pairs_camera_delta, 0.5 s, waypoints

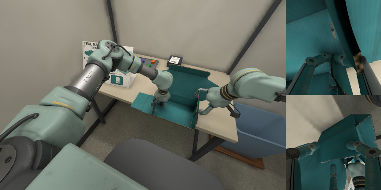R 303 45 554, -10 34 93, -99 -2 -10, 74, tips 0 -46 147, 39 21 146, -39 23 147. L 123 60 736, 7 56 82, -98 -11 16, 0, tips 0 10 142, 6 -3 143, -4 -3 142. Base. Camera 592, 0 -69 -73

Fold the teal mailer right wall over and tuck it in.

R: position x=-5 y=-1 z=+4 rotation rx=-1.9 ry=+0.7 rz=+2.5 grip=+1 thumb thumb_x=+0 thumb_y=+0 thumb_z=+0 index index_x=-2 index_y=+4 index_z=+1 middle middle_x=+0 middle_y=+0 middle_z=+0 | L: position x=-1 y=+6 z=+5 rotation rx=-0.4 ry=+0.1 rz=+0.4 grip=+8 thumb thumb_x=+0 thumb_y=-13 thumb_z=-7 index index_x=-21 index_y=+12 index_z=-17 middle middle_x=+18 middle_y=+11 middle_z=-14 | base forward=+0 left=+0 turn_left=+0.0
